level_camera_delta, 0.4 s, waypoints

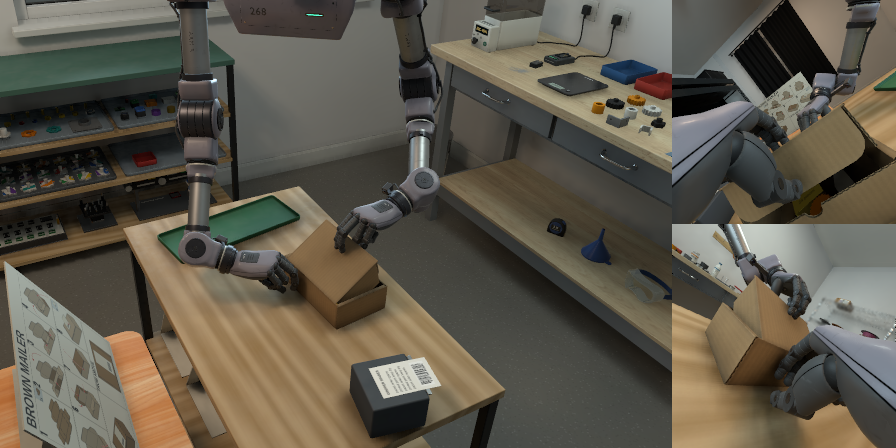R -72 934 1172, 59 81 1, 81 -59 -10, 15, tips 15 32 124, 22 62 125, 5 62 125, -11 40 66, -27 38 60. L 66 847 1206, -43 85 -30, 69 53 49, 42, tips 14 -17 124, 23 -74 125, 5 -73 125, -11 -40 63, -27 -38 57. Base. Camera 1742, 2 54 84, 100 -4 0

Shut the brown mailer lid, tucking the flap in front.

R499500500t500500500i500500500m500500500r500500499l500500499 L505520502489500514485t501494499i500502500m500501500r500500501l500500500 B500500500
